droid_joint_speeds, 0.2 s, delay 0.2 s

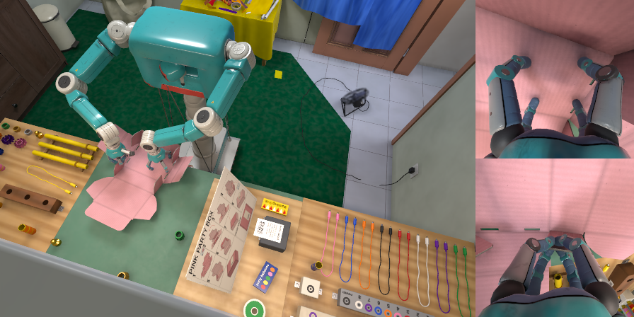R joints 59 44 -67 96 -118 83 -68, 486 -205 68, 15 -5 -99, 64 -76 13, 4, tips 0 -7 124, 7 0 123, 0 10 123, -8 0 123. L joints 80 7 -95 68 -96 66 -138, 422 -38 15, 0 -1 -100, -80 59 -1, 87, tips 0 52 124, 53 0 123, 0 -49 123, -55 0 123. Torso joints 471. Base. Camera 933 481 1253, -45 -11 -88, -25 97 1

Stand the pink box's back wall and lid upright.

[-0.13, 0.00, -0.01, 0.03, -0.01, -0.08, 0.09, 1.00, 0.000, 0.000, 0.000, -0.001, 0.005, -0.006, 0.000, 0.000, 0.000, 0.008, 0.005, -0.007, 0.00, -0.01, 0.00, -0.03, 0.01, 0.00, -0.02, 0.25, 0.000, 0.000, 0.000, 0.005, 0.000, -0.005, 0.000, -0.006, -0.005, -0.005, 0.000, 0.000, -0.001, 0.000, 0.000, 0.00]
